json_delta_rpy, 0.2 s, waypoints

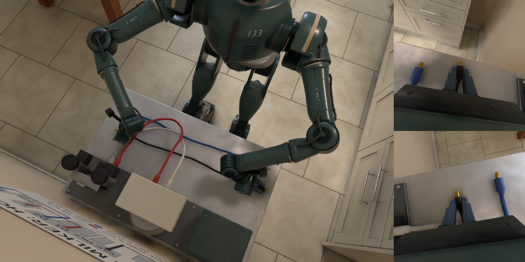R 501 -296 15, 1 -46 -89, -100 -4 1, 15. L 478 297 16, -2 69 -72, 100 3 0, 15. Base. Camera 706 130 1072, -30 -13 -94, -42 91 0

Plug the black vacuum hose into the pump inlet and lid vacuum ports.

{"right": {"position": {"x": -4.8, "y": 0.1, "z": 13.3}, "rotation": {"roll": -0.1, "pitch": 0.3, "yaw": -0.1}, "grip": 0.00}, "left": {"position": {"x": -2.7, "y": -0.3, "z": 14.3}, "rotation": {"roll": 0.0, "pitch": 0.0, "yaw": -1.9}, "grip": 0.00}}
